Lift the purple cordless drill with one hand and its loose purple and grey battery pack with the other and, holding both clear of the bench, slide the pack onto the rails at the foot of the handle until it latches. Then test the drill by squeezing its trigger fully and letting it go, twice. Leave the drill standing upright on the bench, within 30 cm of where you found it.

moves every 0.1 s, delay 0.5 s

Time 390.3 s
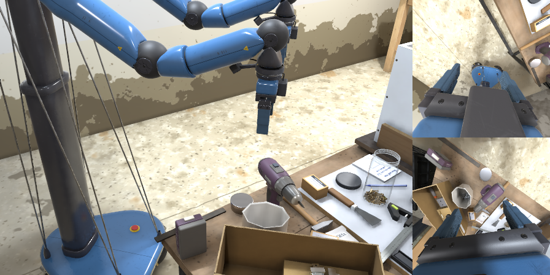C532 R541633483500600500525500597094e467596503 L568631588500600500475500403094e494595607

hold
R498501498500501500500 L500501496499502499500
R496504495499503499500 L501502489498504498500
R491508490497507498500 L501504478496507496500
R486512485496510497500 L501507467494511494500
R481515481496513496500 L501508460493514492500
R479515480495514495500 L500506457493515491500
R477514480495514495500 L498506456492515491500
R476512481495514496500 L497505457492514491500
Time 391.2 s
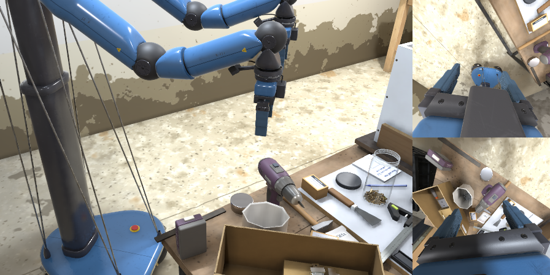C532 R540634482501600499528501596094e466597502 L569631584502600498471498404094e494596606

R475511483495514496500 L496504457492514491500
R475510484495514495500 L494503456492514492500
R473509484495514495500 L492502455491514491500
R472508485496514495500 L490502454491513491500
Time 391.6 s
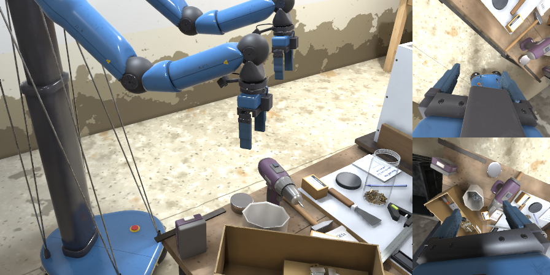C532 R532640474506599491546505588094e457606502 L569635567512598486451494413094e490598602

R470507486496514495500 L488500454491513491500
R469505487495514495500 L486498455490513490500
R468503488495514495500 L484498455490513490500
R468502489496514494500 L483497455490512490500
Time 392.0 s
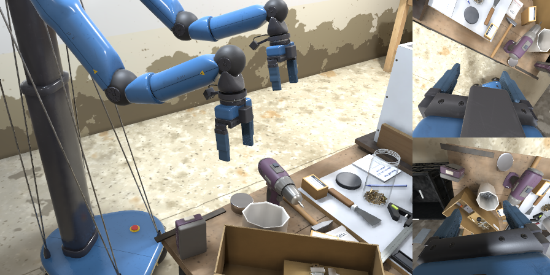C532 R521645466511598482565507576094e446616502 L567637547519594471433491427094e485602597

R468501490496513494500 L481495456490512490500
R469500492496512495500 L479494457490512490500
R474498494496510496500 L481494465492509492500
R482498496497507497500 L486496476494506495500
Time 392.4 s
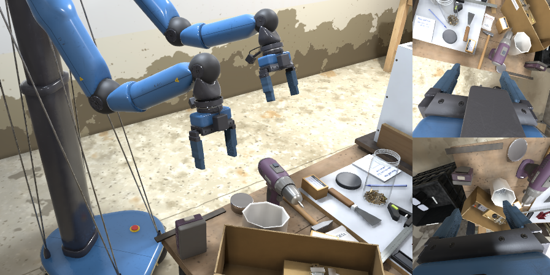C532 R508648460513595473580506560094e434623505 L561637527525585454418493443094e480605593

R491499498499504499500 L492497486496504497500
R497500500500502500500
R500500500
hold
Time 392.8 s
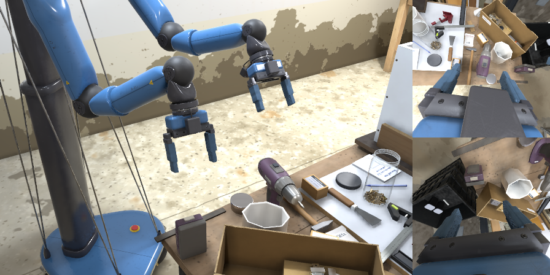C532 R494648456516592464590501543094e421629508 L552635508527574438409498459094e474609590

hold
R500501500 L499501500
R500506500e500507500 L499506500e499508500
R500513500e500515500 L500513500e500515500
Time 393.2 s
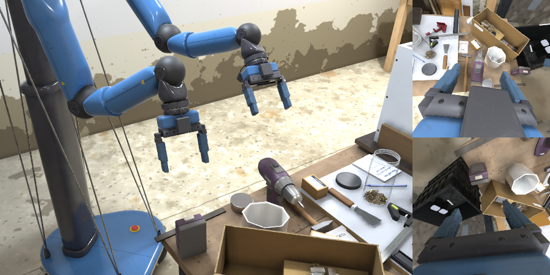C532 R490648456516591462593500538094e417630510 L549634503526570433407500463094e471610589

R500520500e500520500 L500520500e500521500
R500524500e499521501 L501524500e499522501
R500526500e498521501 L500526500e499522501
R500523500e499521501 L500522500e499521501
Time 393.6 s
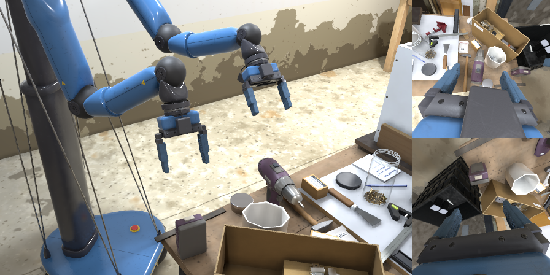C532 R490648455515591462593500538094e417630510 L549634503526570433407500463094e471610589

R499521500e499521500 L500521500e499521501
R499520501e500521500 L500520500e499521501
R500520501e500521500 L500520500e499522501
R500521500e500521500 L500521500e499522501
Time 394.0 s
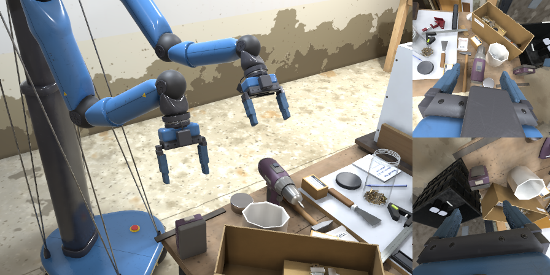C532 R490658456515591462592500538094e417638510 L549644503526570433407500463094e471618589

R500520500e500521500 L500520500e499522501
R500520500e500521500 L500520500e499521501
R500520500e500521500 L500520500e499521501
R500520500e500521500 L500520500e499521501
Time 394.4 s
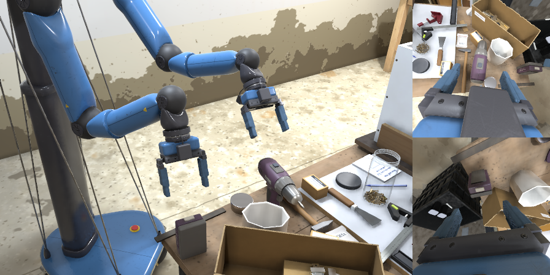C532 R490668456515591462592500538094e417647510 L549654503526570433407500463094e471627589

R500517500e501520499 L500517500e500521500
R500511500e502517499 L500511501e500518500
R500504500
L499500500
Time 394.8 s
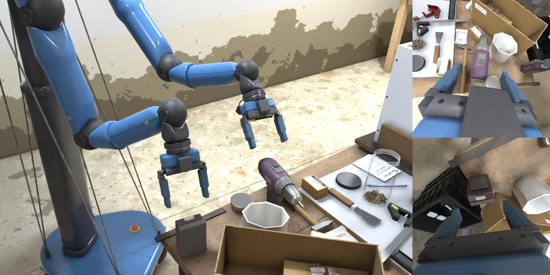C532 R490677456515591462592500538094e417656510 L549663503526570433407500463094e471636589

hold
L499501500
hold
R500502499 L501501499
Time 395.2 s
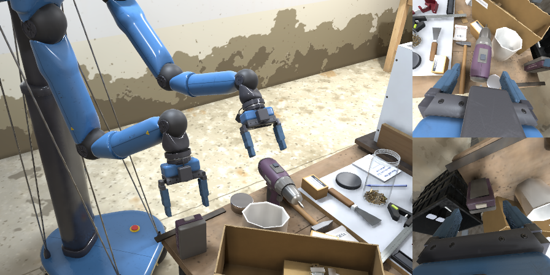C532 R490683456515591462592500538094e417665510 L550669503526570433407500463094e471645589

R501509496502499501500 L502505493
R502518493504499503500 L505511484499500499500
R504528489507500504500 L509517473
R505536487510500504500 L512520467500500500484
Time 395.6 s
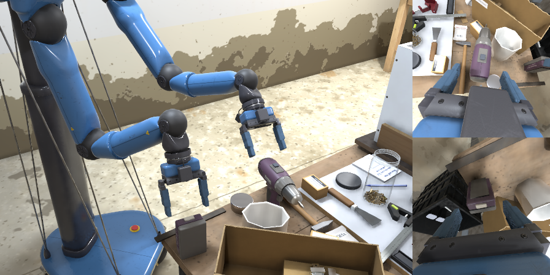C532 R490683456515591462592500538094e417665510 L549669503526570433407500463094e471645589

R505535488510500504500 L513519469
R504528490508500503500 L511515475
R502517494505500501500 L506509484
R500508498502500500500 L503504493
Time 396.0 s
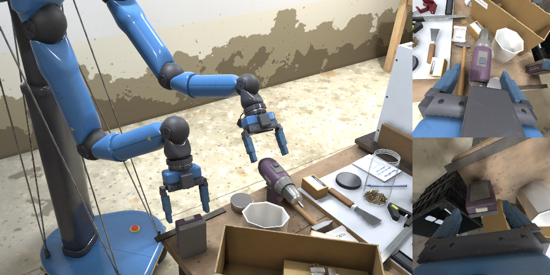C532 R491689453513593466592501539094e418665509 L551673498527569433407500463094e472643587

L500501498
hold
R500500500
R500501500500500501460 L500500500500499500460
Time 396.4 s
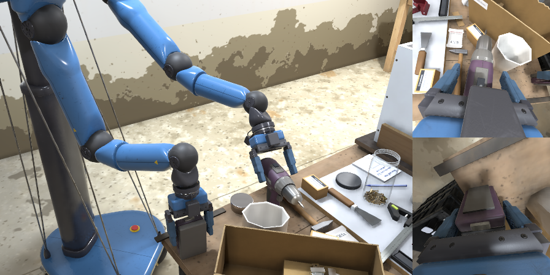C532 R493703448508598479592501539094e423663504 L556681486526569433407500463091e479630577

R500500500500500501460 L500500500500499500460
R500499500500500500460 L500500500500500500460
L500500500500501500490
R500500500500500500460 L499500500500500500490
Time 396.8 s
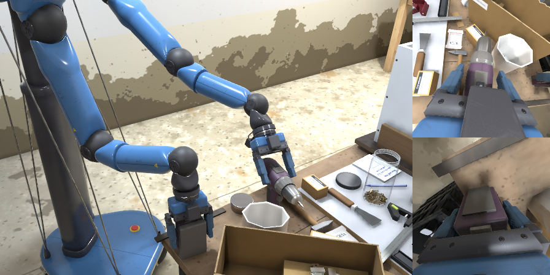C532 R493704448508598480592500539094e423663503 L556681485527569433407500463078e481626575

R500500500500500500490 L499500500500500500490
R500500500500500500490
R500500500500500500490
hold
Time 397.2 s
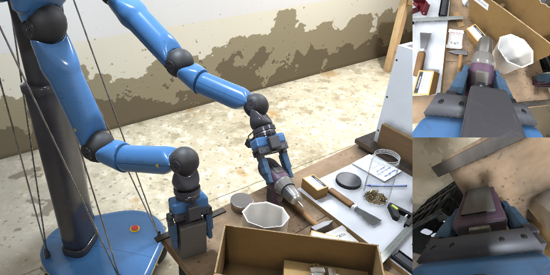C532 R493704448507598480592501539082e423662503 L556681485527569433407500463056e481626575

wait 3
R502496500501502499500 L499497500
R505490501503504497500 L499494500
R509479502506507495500 L499487501500501500500
R511472503508510494500 L498478502
R511468504510512494500 L498469503499502499500
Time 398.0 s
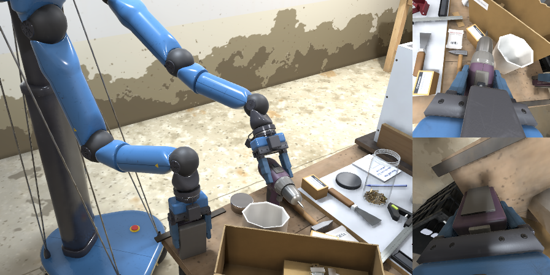C532 R493704448507598480592501539080e423662503 L556681485527569433407500463056e481626575

R509470504511512494500 L496465505
R507475503512512495500 L495463505498502499500
R505480503513511495500 L495465505498503499500
R503485503513510496500 L494468506498504499500
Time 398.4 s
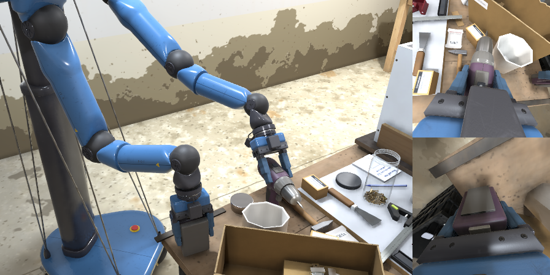C532 R496700448510598485594495533080e425662501 L556681485526570433407499464056e480628576

R501488503513510496500 L493467508498505499500
R501491505514510497500 L491467510498506499500
R500493507515509497500 L490468511498506499500
R500496509515508497500 L488471513498507499500
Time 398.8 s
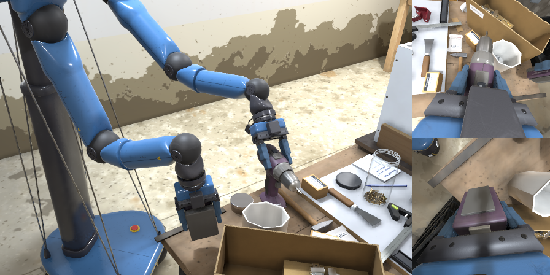C532 R501689450517599498598483513080e430658495 L554668486524570433406499466056e479631578

R500498510516507497500 L486473515498508499500
R501499512517506498500 L484475516498509499500
R502499515516505498500 L483476517498509499500
R503499518516505498500 L482479518498510499500
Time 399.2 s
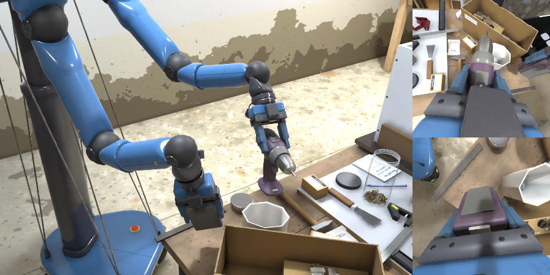C532 R502684451523596515597477494080e431656491 L552657490519569430404499473056e479633580

R503499519517504498500 L482482519498510499500
R504498521517503497500 L482483519498510499500
R505497524517502497500 L482485519498510500500
R505495526517501498500 L482486519498510500500
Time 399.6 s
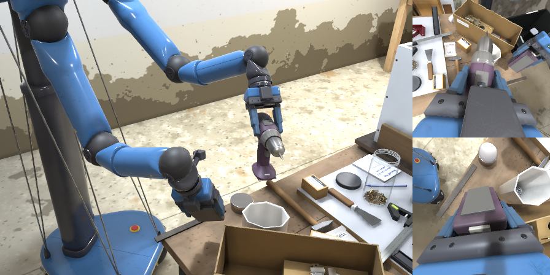C532 R503684455530589535595477477080e430655488 L546647495511568428401499485056e479635583

R506493527518500498500 L482485519498510499500
R506492529518499498500 L483485520498510499500
R506490530517499498500 L482485520498510500500
R506488531517498498500 L482485520498510500500
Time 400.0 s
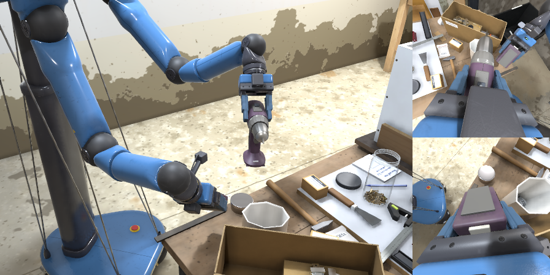C532 R505684463535576554592481466080e429655487 L538641503500567426400500499056e479638587

R505486532518497498500 L483486519498510499500
R504484532517497499500 L485488516498509499500
R504484530515496499500 L487489513498507500500
R503487523512496499500 L491490509499505500500
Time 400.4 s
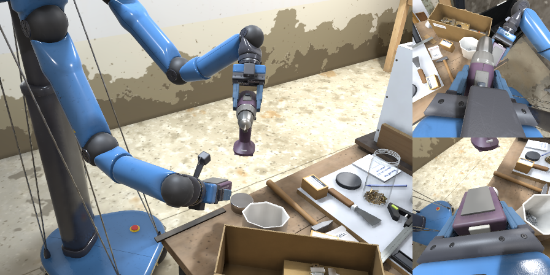C532 R509682475537558572592489462080e429656488 L531636511489566426401500514056e479640591

R501490515508498499500 L494493506
R499494507504499500500 L497495503
hold
hold
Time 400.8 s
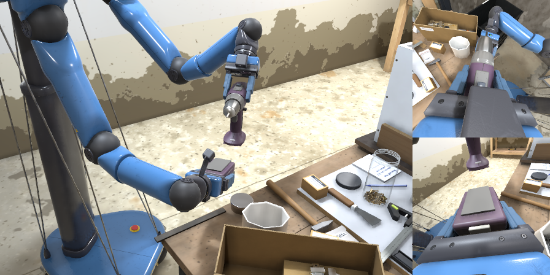C532 R512677489535537586593497463080e430656491 L524632519478565427404500528056e480641594

R499498500500500499500 L498496501499501500500
hold
L499496502499500500500
hold
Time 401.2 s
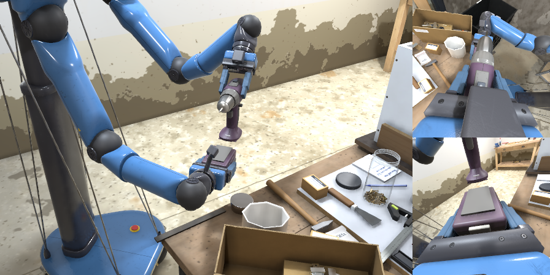C532 R513673496532525591594501467080e431657492 L522631522475565428405500533056e480641594

hold
R498498501 L498496501
R497498501 L497496502
L497496502
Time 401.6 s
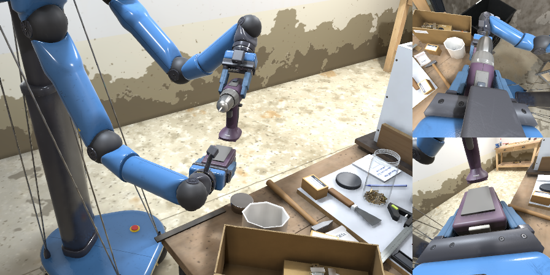C532 R513673496532525591594500467080e431656492 L522630521474564428406500533056e480641594

R498498501
hold
R499498501
R500498502
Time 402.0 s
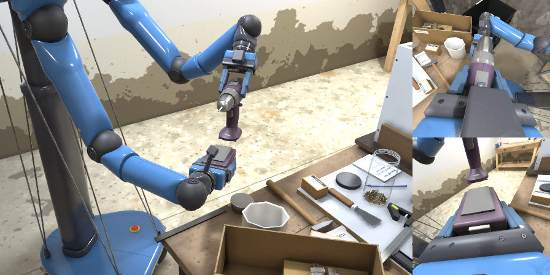C532 R513673496532525591594500467080e431657492 L522630522475564428406500533056e480641594

R501497506501500500500
R502497511
R504498518501501499500
R506498522
R506499523
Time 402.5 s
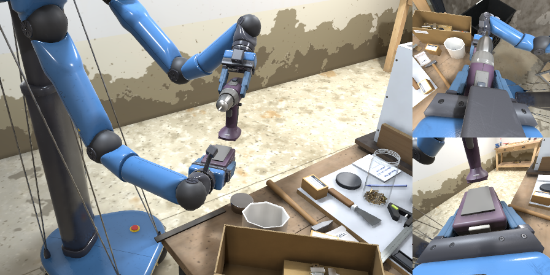C532 R512673496532525591594500467080e431657493 L521630522475564428406500533056e480641594

R505498520
R503499514
R501499508
hold
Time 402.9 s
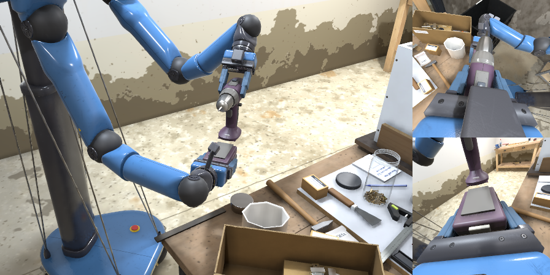C532 R514673501533524591594500466080e430658495 L521630522475564428406500533056e480641594

R499498501
hold
hold
R500497505
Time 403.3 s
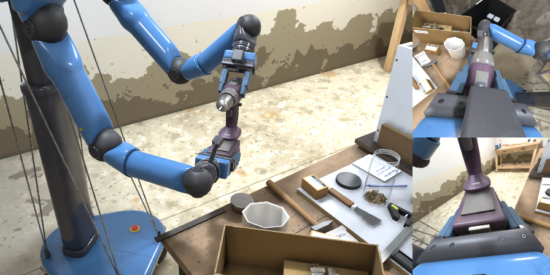C532 R517673509533524591594500466080e430659499 L521630522475564428406500533056e480641594

R502497511
R504498517
R506499520
R505499520
R504498516
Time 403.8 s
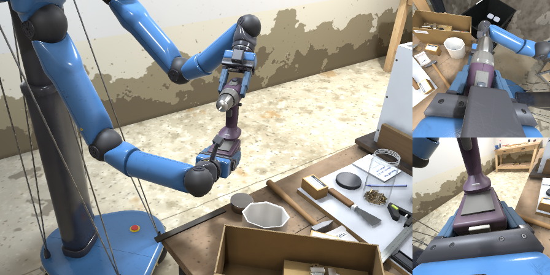C532 R517673510533524591594500466080e430659499 L521630522475564428406500533056e480641594

R502498510
R500498505
R499498503
R499498502
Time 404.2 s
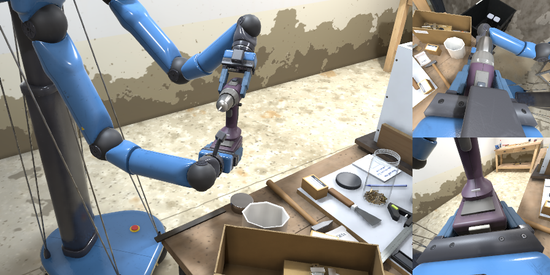C532 R520673516533524591594500466080e430660502 L521630522475564428406500533056e480641594

R499498502500499500500
R499498501
R499497498
R498497497
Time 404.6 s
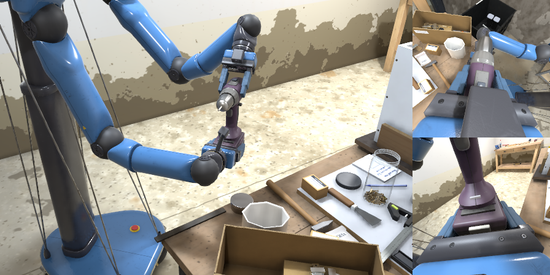C532 R521674521533524591594500466080e430660503 L521630522475564428406500533056e480641594

R497498496
R496498495
hold
hold
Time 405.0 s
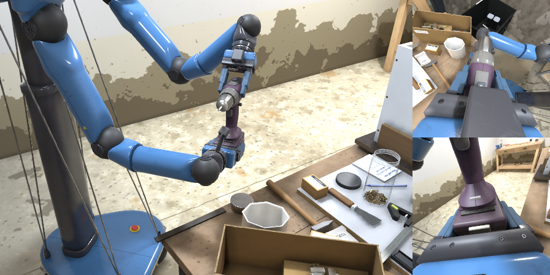C532 R521674522532523592594500467080e430660503 L521630522475564428406500533056e480641595

hold
R499498500501500499514
hold
R498498499
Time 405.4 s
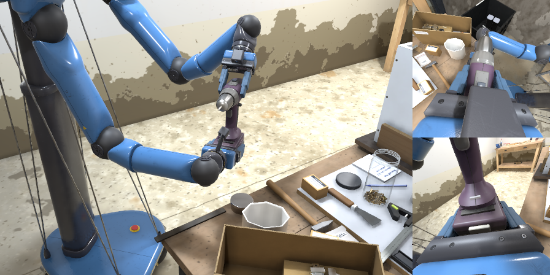C532 R521674520532524592594500467080e430660503 L521630522474563427406500533056e480641595

hold
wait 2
R497499496500501500500
R494498486
R490497473500501500500 L499495501
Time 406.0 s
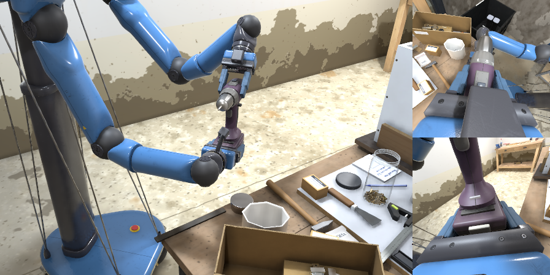C532 R521673520532524592594501467080e431660503 L521630522474563427406500533056e480641595

R487496460500501499500 L500495499499499500500
R489494459500504499500 L503495496499497500500
R494491467500509498500 L507496493499494500500
R500489479501513497500 L513496489499490500500
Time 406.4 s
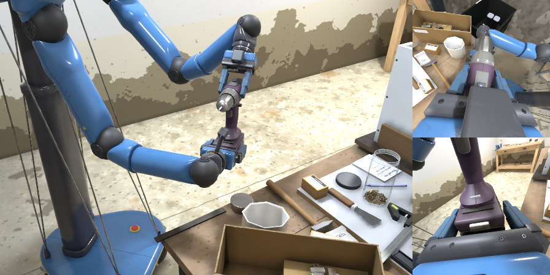C532 R521673519533524591594500466094e430660502 L521630522475565428406500533056e480641594

R505487488501515497500 L518495485500486500500
R509486490501515497500 L521495483500484500500
R510486487502514497500 L523494481500483501500
R513486485502513497500 L524495480500482501500
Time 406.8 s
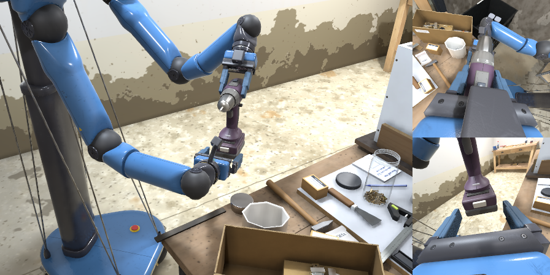C532 R516672504536523590593500463094e429659497 L522630521476564427405500531056e480641594

R517484484502512496500 L524495480500482500500
R524481489502513497500 L524495480500482500500
R531477497502513497500 L524494481499482500500
R533475504502514497500 L523494483499483500500
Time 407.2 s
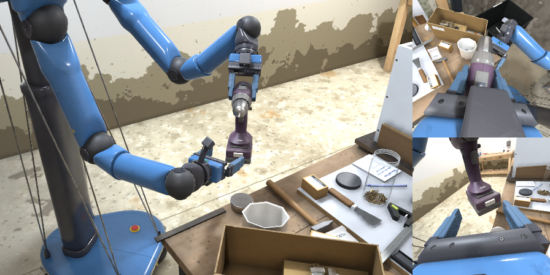C532 R519667496555520581583496444094e424661498 L530631514491565425401500512056e480640591

R530473509502516498500 L522493485500484500500
R526475514502517498500 L518493487500486500500
R524479517502515498500 L512493490499489500500
R525486519502511498500 L506494495499493500500
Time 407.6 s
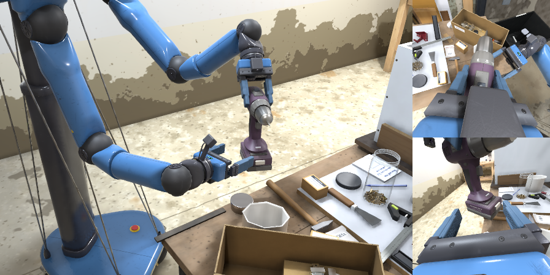C532 R527660489571515569570495429094e423662499 L541631504511567426401500485056e480636586

R528494518 L502493499
R526500515500502500490
R517501510
R507500506
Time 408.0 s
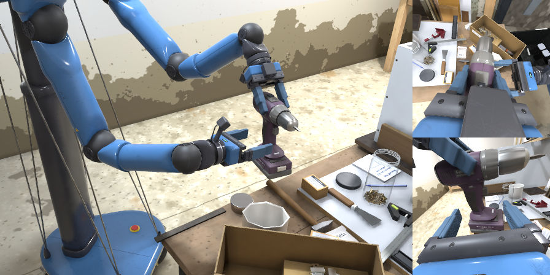C532 R541650492585511552552496415094e425662503 L551631496528567431407500462056e480631580

hold
R498498501
hold
hold
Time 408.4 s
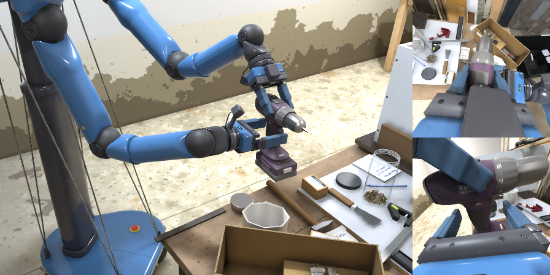C532 R553647499590509543543496410094e429661506 L553631494532567433410499456056e480630578

hold
hold
R498498501500500500460
R498498501500500500460
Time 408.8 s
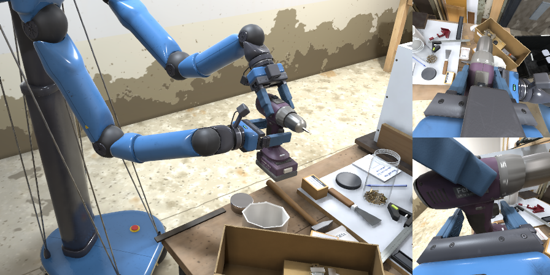C532 R556647500590509543543497410084e431660506 L554631494532567433410499456056e480630578

R498498501500500499460
R498498501500500499460
R498498501500500500460 L498495501499500499500
R498499500500500500490
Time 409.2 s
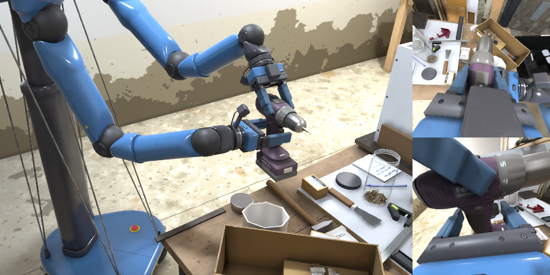C532 R556647500590509543543497410084e431660506 L554631494532567433410499456056e480630578

R499498501500500500490
R499498501500500500490
hold
L497495502
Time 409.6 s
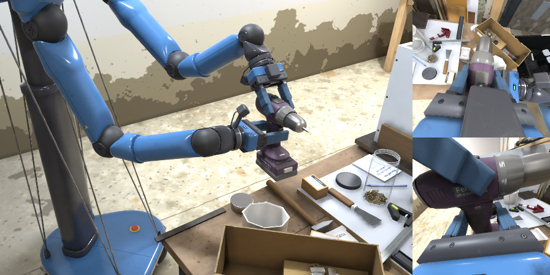C532 R556647500590509543543496410056e431660506 L554630494532567433410500456056e480630578

hold
hold
hold
hold
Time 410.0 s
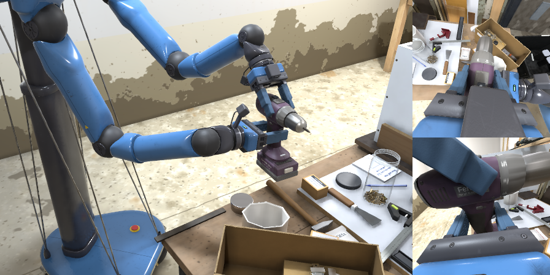C532 R556647500590509543543496410055e431660506 L554631494532567433410500456056e480630578

hold
hold
R498498500500500500525
hold
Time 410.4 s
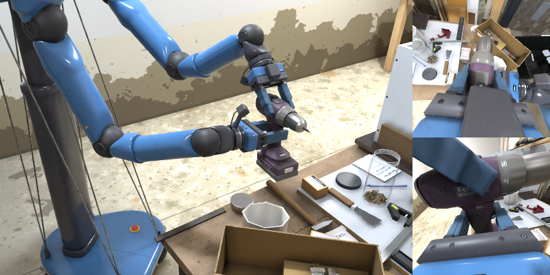C532 R556647500590509543543496410055e431660506 L554631494532567433410500456056e480630578

hold
hold
hold
hold
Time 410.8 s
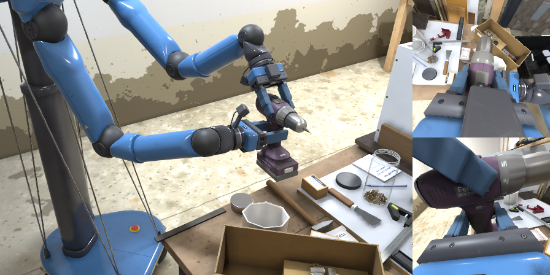C532 R556647500590509543543496410055e431660506 L554631494532567433410500456056e480630578

R498499502500500500460
R498499501500500500460
R498498501500500500460
hold
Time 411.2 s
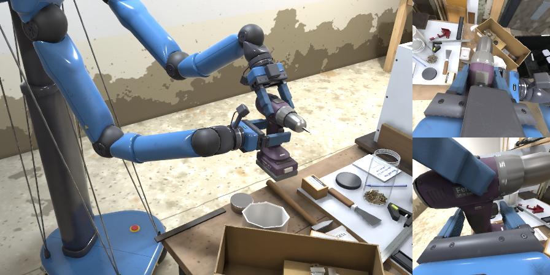C532 R556647500590509543543496410080e431660506 L554631494532567433410500456056e480630578

hold
R499498501500500500460
R499498500500500500490
R498498500500500500490
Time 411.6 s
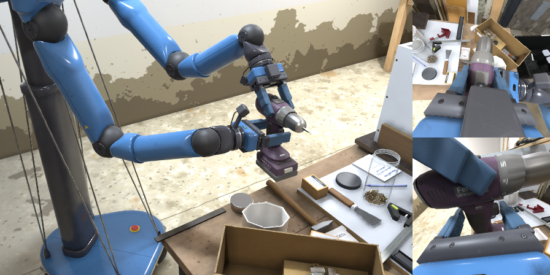C532 R556647500590509543543496410080e431660506 L554631494532567433410500456056e480630578

R498498500500500500490
hold
hold
hold
